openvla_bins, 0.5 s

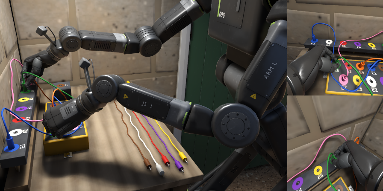R -414 -43 888, -33 93 -15, -85 -22 48, 0, tips 16 37 124, 16 58 126, 7 45 63, -10 43 56, -22 42 51. L -254 90 723, -41 50 76, 79 -23 57, 0, tips 17 -37 124, 16 -59 126, 7 -45 63, -10 -43 56, -22 -42 51. Base. Camera 460, 2 -91 -41

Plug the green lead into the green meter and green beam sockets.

128 128 128 128 128 128 0 127 126 130 128 129 129 128 128 128 128 128 128 128 128 128 128 129 128 128 128 128 0 128 128 128 128 128 128 128 128 128 128 128 128 128 128 128 128 128 128
